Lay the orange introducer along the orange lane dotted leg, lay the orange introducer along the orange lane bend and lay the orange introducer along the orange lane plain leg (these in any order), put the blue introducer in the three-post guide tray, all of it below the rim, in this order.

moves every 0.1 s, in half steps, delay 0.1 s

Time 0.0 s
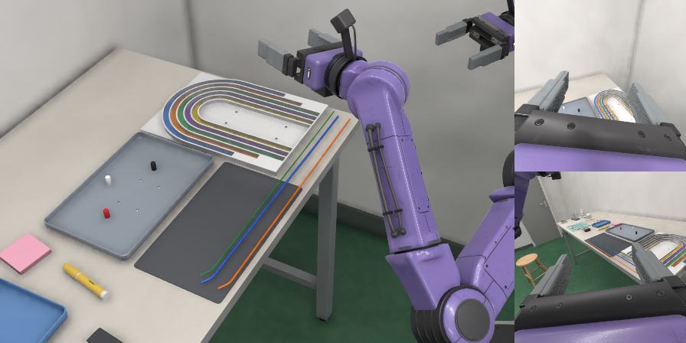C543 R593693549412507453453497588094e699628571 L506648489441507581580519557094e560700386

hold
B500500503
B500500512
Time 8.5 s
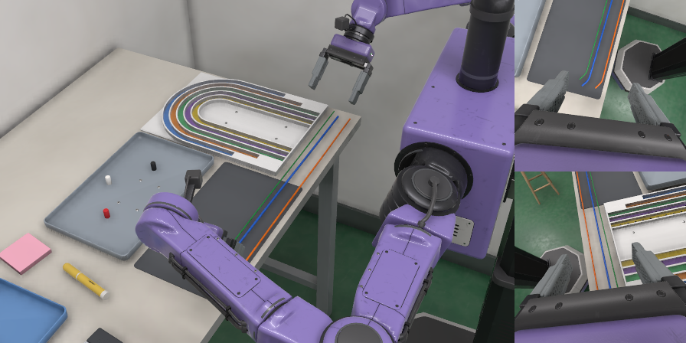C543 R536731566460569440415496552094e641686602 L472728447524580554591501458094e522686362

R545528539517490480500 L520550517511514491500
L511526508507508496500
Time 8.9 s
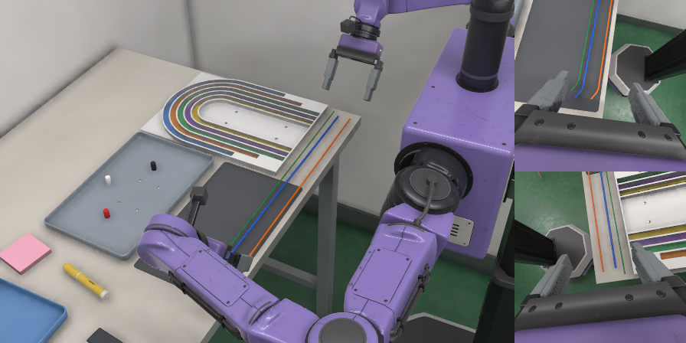C543 R541735571469576443412500548094e642686602 L475734450531576556588500452094e520686363

R500500500
R500500500500500500460 L500500500500500500460
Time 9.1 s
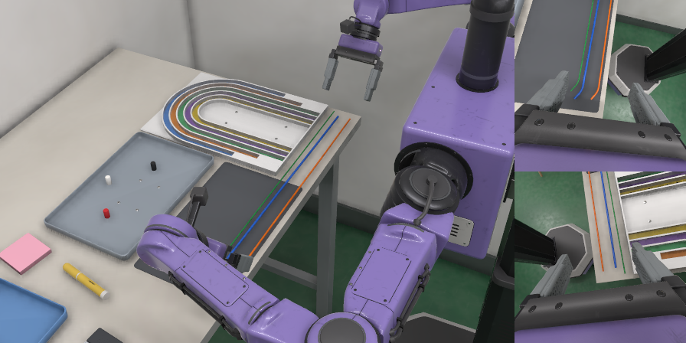C543 R541735571469577443412500548094e642686602 L475734450531576556588500452094e520686363

R503510500500500500460 L504508504500500500460
R504524499500500500460 L510524510500500500460
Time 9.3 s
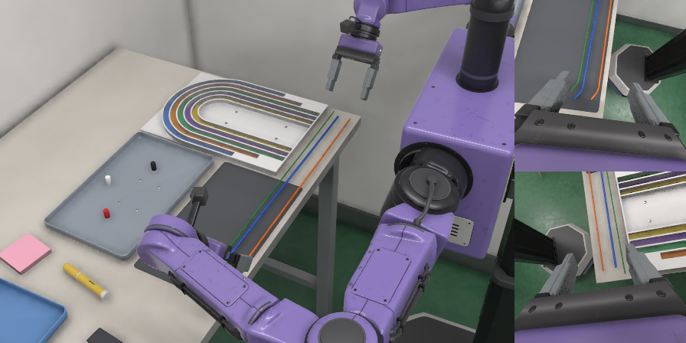C543 R542735571469577443412500548054e642686602 L475735450531576556588500452061e520686363

R506542497500500500460 L514540517500500500460
R506554497500500500476 L518552521500500500460
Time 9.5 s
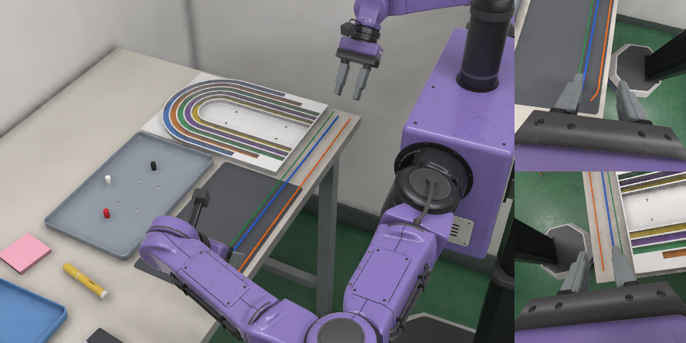C543 R542738571469577443412500548014e642686602 L476738451531576556588500452022e520686363

R507558499 L518556521
R507556499 L517556517
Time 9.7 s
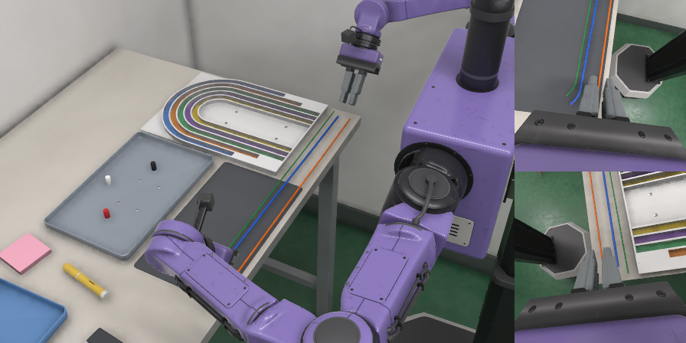C543 R543743571469576443412500548012e642686602 L478743453531576556587500451012e519686363

R504550499 L510550510
R501546499 L506546506
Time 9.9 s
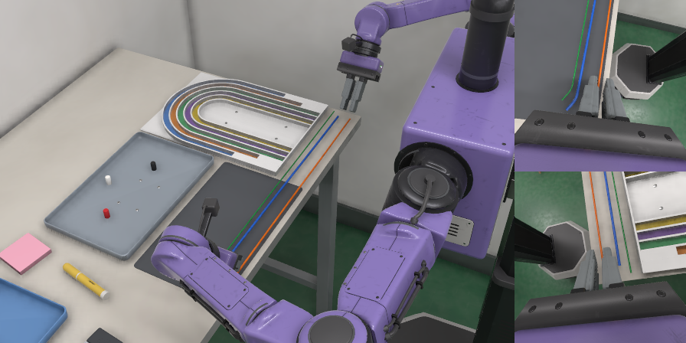C543 R543748570469576443412500548012e641686602 L479747454532576556587500451012e518686364

R500538500 L501538501
R500530500 L500532500
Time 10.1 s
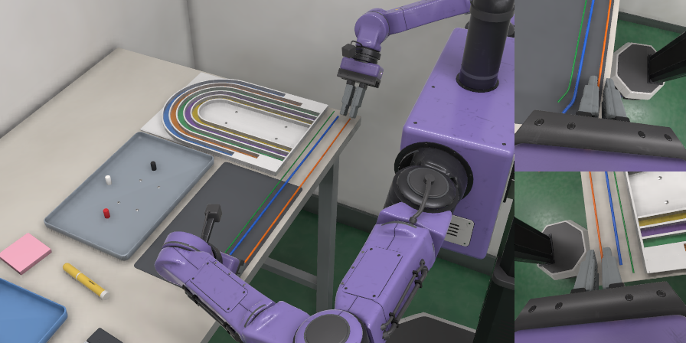C543 R543752570469576443412500548012e640686603 L479751454531576556587500451012e517686364

R500518500 L500520500
R501510499
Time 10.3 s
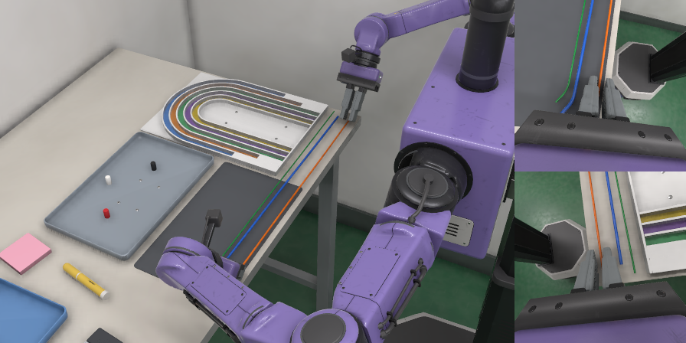C543 R543754570469576443412500548012e640686603 L479753454531576557588500452012e517686364

hold
hold
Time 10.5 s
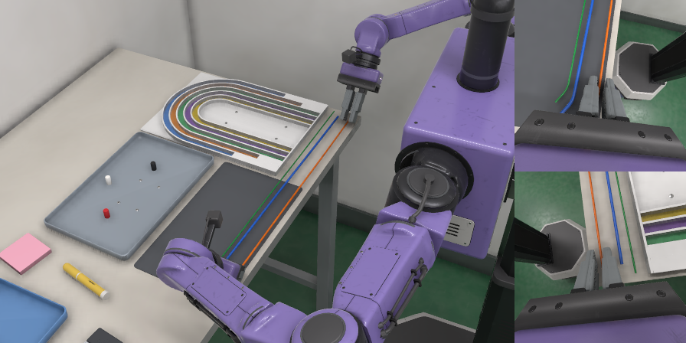C543 R543754570469576443412500548012e640686603 L479753454531576557588500452012e516686365

R500502500500500500496 L500504500500500500496
L500502500
R500502500500500500497 L500502500500500500497
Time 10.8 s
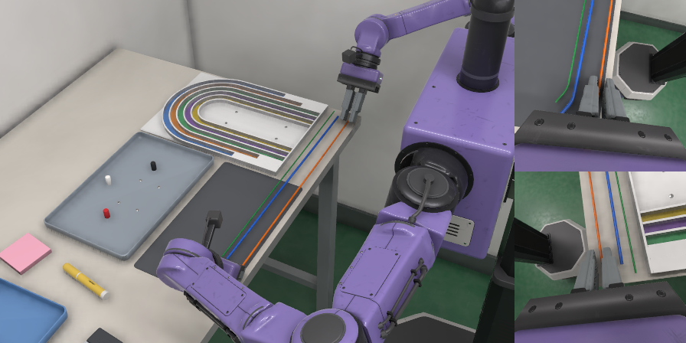C543 R543754570469576443412500548006e640687603 L479753454531576557588500452007e517687364

R500498500 L500500500500498500500
R499484501497502500500 L500486500501494499500
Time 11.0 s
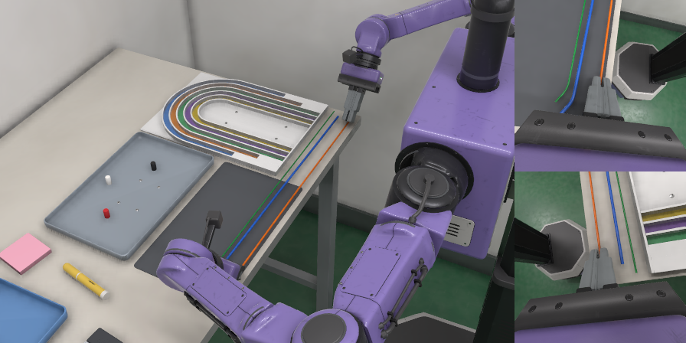C543 R543754570469576443412500548003e640687603 L479753454531576557588500452003e517687364

R499464501494506503500 L499468501506490497500
R496446504492516506497e531490486 L494448509510480496500
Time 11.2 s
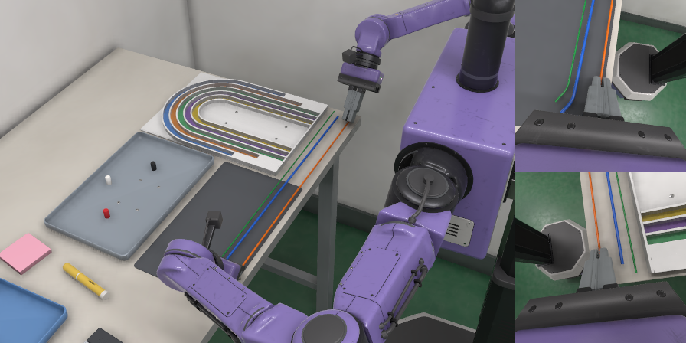C543 R543752570469576443413500548003e641687602 L479752454530576558589500454003e518687364

R496438507490526507500 L487442518511470494500
R492446517490536507500 L476446538513460496500
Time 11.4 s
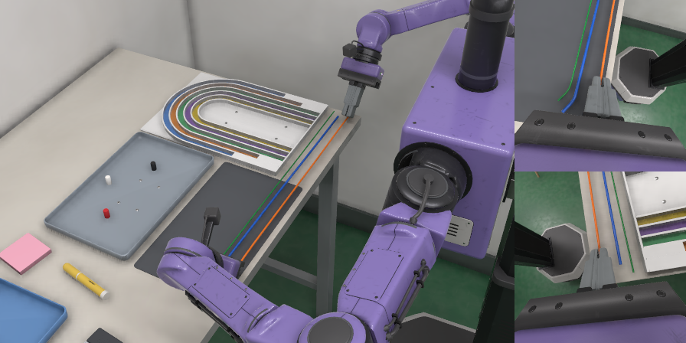C543 R543747571464574443415500553002e645686600 L478747455528574562591500459003e521687362

R486458526492540506504 L464458557510458496500
R482472530493544504500 L458472571507456499500
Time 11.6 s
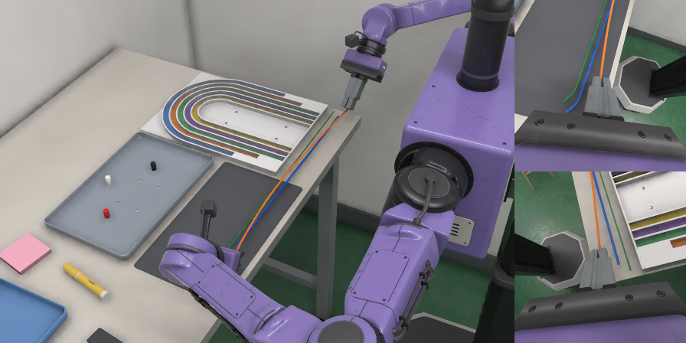C543 R542743572457571445421500562002e649685598 L476743458521571567596500471003e521686362

R478480531494544503500 L455480579503456500500
R476486530497546503500 L457488586500458500500
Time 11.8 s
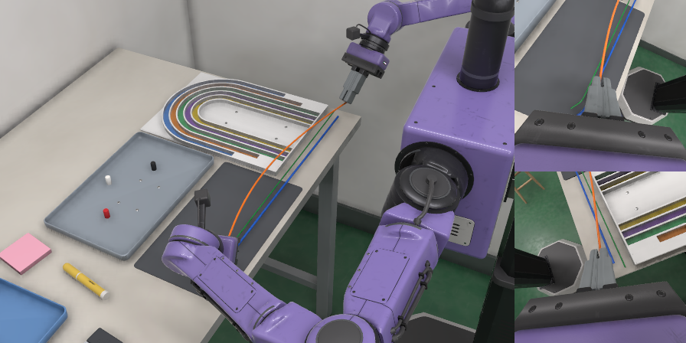C543 R540740575449570450430501572002e651686596 L472740465512570571599500483003e518686364

R475490531500546500500 L459490592500458500500
R475494531501546499500 L459494598500460500500e431490547
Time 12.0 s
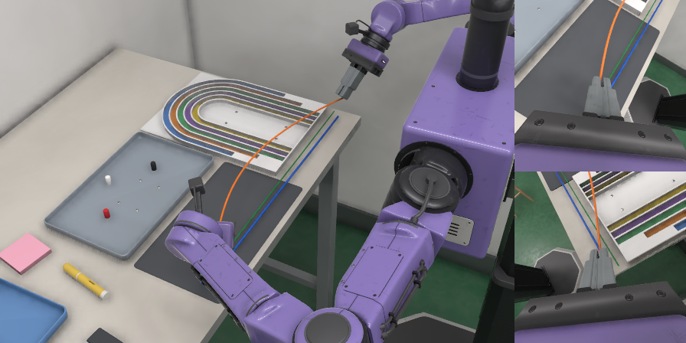C543 R538739578442569457441501581002e653686595 L469739472503570571600500496003e513685367

R473496535503546497500e503488500 L461494602499460501500e428490556
R472498534503544497500e497488503 L462496606499460501500e423490567
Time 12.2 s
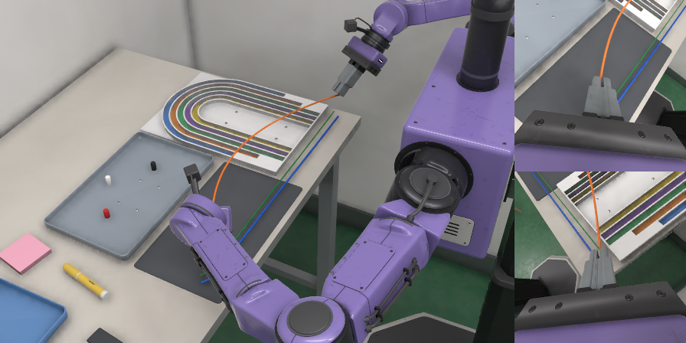C543 R536739581437570466453501588002e653686594 L465739481495570571600499508003e507684371

R472498534503544497500 L465496609499458501500e423486578
R468500533501546499500 L468500612499458501500e421486594
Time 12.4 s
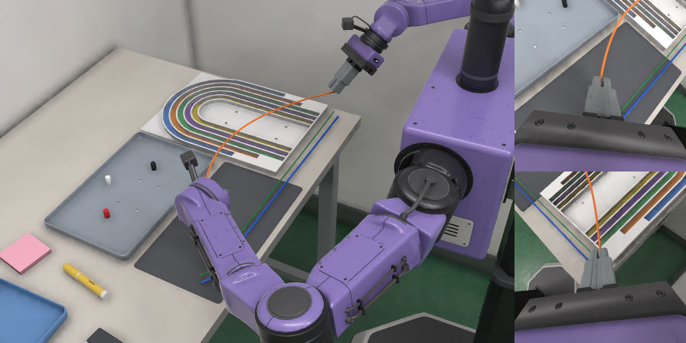C543 R534738584434571475465500594002e652684595 L462739490487571569598499520003e500683378

R463502531501546499500 L468500615497460500500e423488606
R459502530501546499500 L471502618497460500500
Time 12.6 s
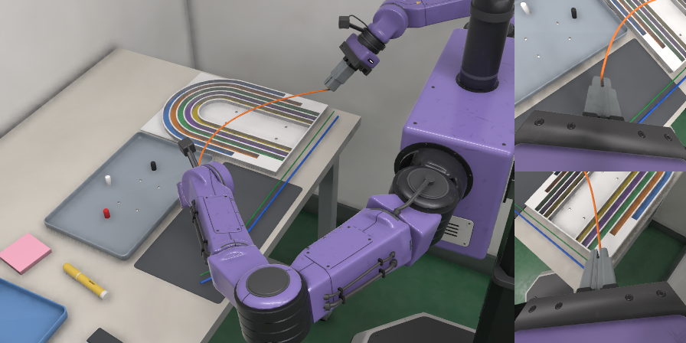C543 R531739586432571484478500598002e650684596 L459739500478571567595499531003e493681387

R455502526500546497500 L475502619497460500500
R455504523500546497500 L481504616499460501500
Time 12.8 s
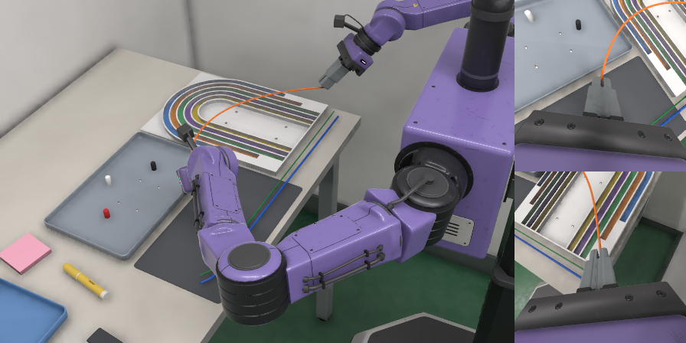C543 R527739589431572494491500600002e646684599 L457739510472572563591499542003e487681398

R453504521500546497500 L486502613499458501500
R453504519501546496500 L493504609497456500500
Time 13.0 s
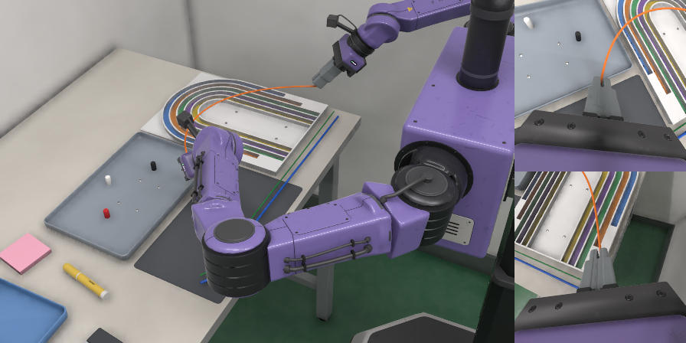C543 R523739591431573503505500600002e641684602 L455739520464573559585499553003e483681409

R452504514500546494500 L502504603497454500500
R449506509499546496500 L508506598497454500500
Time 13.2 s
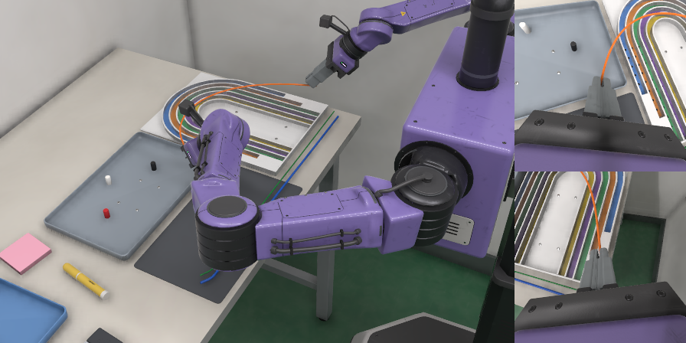C543 R519740592433573512518500598002e634685605 L455740529458574553577499563003e481680422

R449508503499544496500 L513506592497454500500
R448508496499542496500 L517508585497454497500
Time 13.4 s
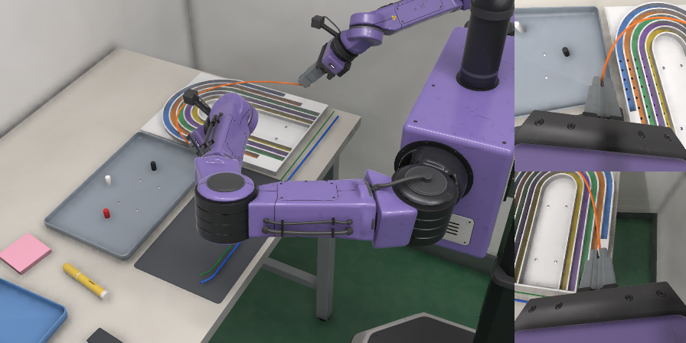C543 R514740593436574521531501595002e626685608 L455740538451574546568500573003e482680434

R449508492499540496500 L523508579497454497500
R455508489500534497500 L526508565497460497500
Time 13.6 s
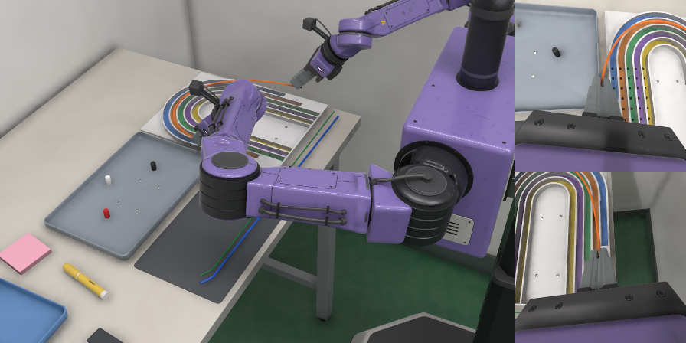C543 R510741593441575528543501590002e616686610 L457741545446575538557500582003e484680445

R463506489500526497500e422508505 L524506549497468497500
R477504492500516497500 L516502530499480499500
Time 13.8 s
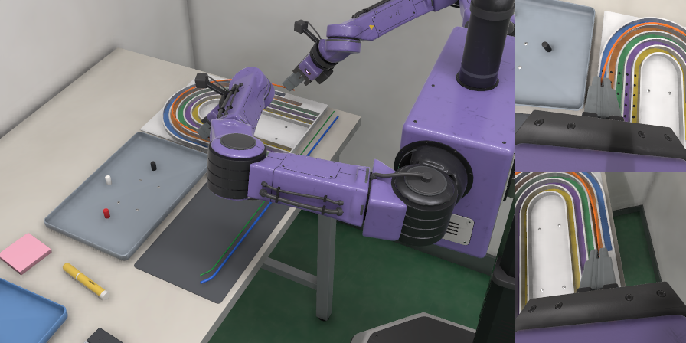C543 R506742592444576534552500585002e609686611 L459742551443576531547500588003e486680454

R490500496
hold
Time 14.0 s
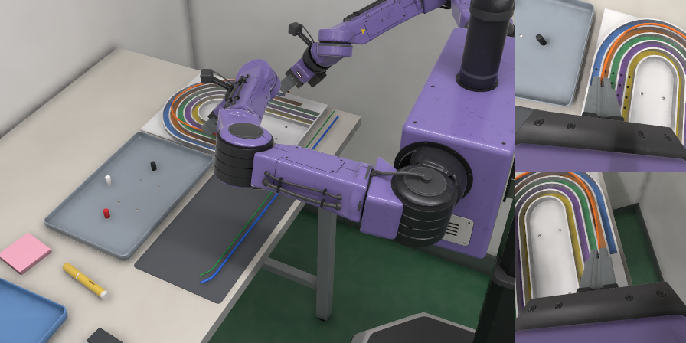C543 R504742592447577536556500583002e606687611 L460742553442577527542500591003e488681457

hold
hold
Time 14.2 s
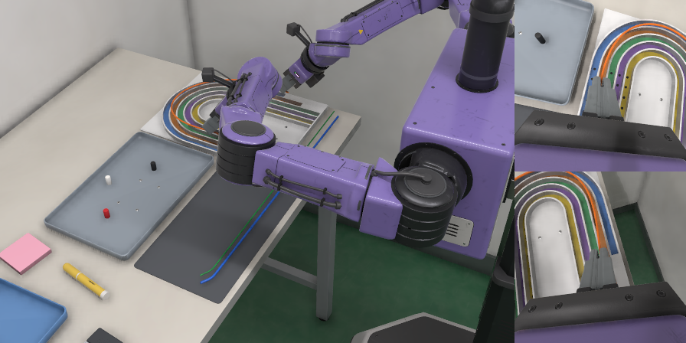C543 R504742591447577536556500583002e606687611 L460742553442577527541500591003e488681457

hold
hold
R500510500499500499500 L500510500
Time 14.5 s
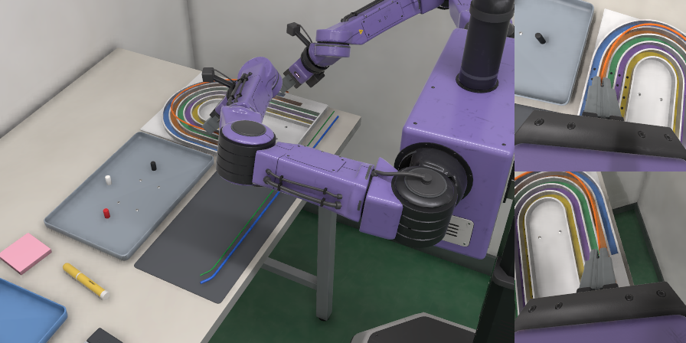C543 R504742592447577536556500583002e606687611 L460742553442577527541500591003e488681457

R500520500497500497500 L500520500499500496500
R501532501494500492500 L501532501496500490500
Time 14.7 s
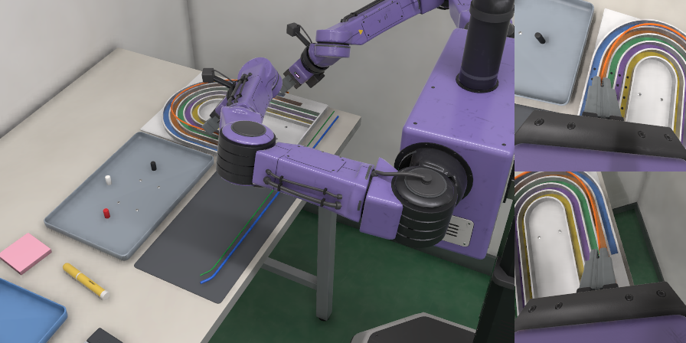C543 R504743591448577536556500583002e606687611 L460743553442577527541500591003e488681457

R500536503490498484500 L501538501491500483500
R501534507486496477500 L501534501489502475500
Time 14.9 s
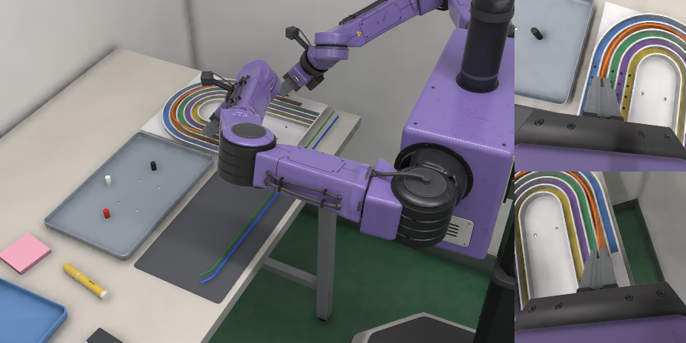C543 R504747592450580534556500583002e605687611 L460747553445580525541500591003e488683458

R503526508481492473500 L500528500486504469500
R503516508481492473500 L499518501487504470500
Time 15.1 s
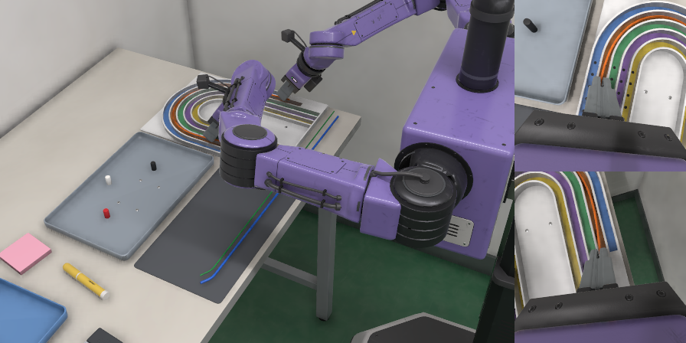C543 R504749592456585529555500584002e603687611 L460749554453585522542500591003e489685459

R503508508484492476500 L499510501489504475500
L501504501
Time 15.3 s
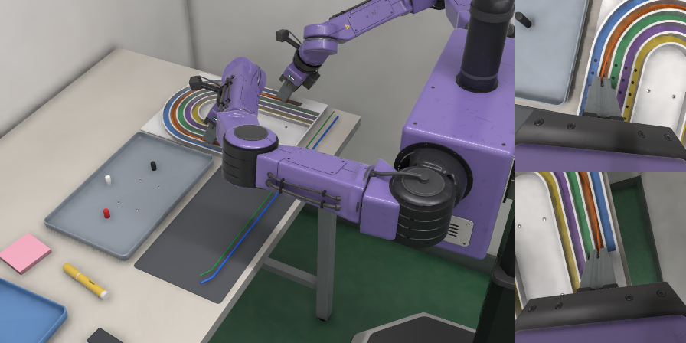C543 R504750593462590523552500585002e602687611 L460751554460590519543500590003e490686461

R501500501496498493520
R501500499
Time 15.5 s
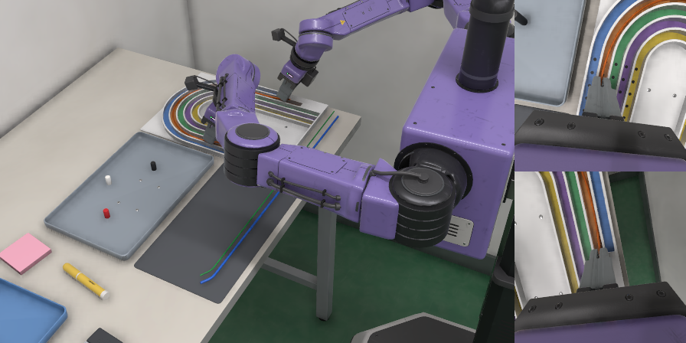C543 R504751594465591521552500586017e601686611 L460751554463591518544500590003e490686462

hold
hold
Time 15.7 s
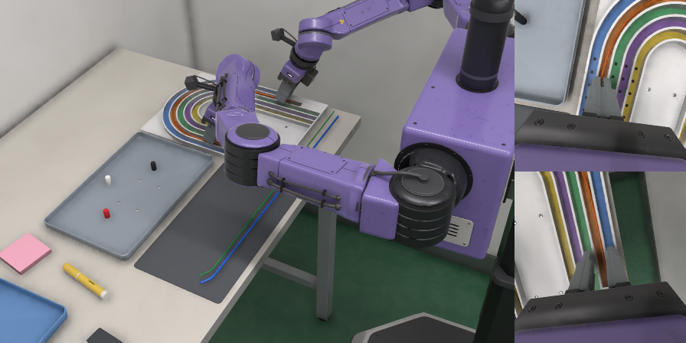C543 R505750593465591521552500586022e601686611 L460751554463591518544500590003e490686462

L501500499
R503492500503498503500 L508500494
R504482499503496506500 L518498490500498500500
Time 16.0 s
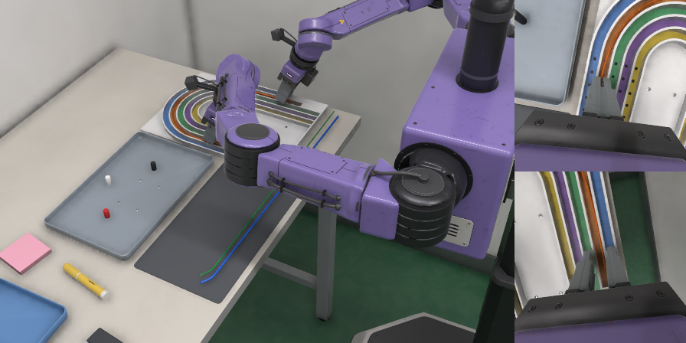C543 R505750594465591521551500586022e602686611 L461751554463591518544500590003e490686461

R507472496504492510500 L530498484501496501500
R507468493506490511500 L537498480501494504500
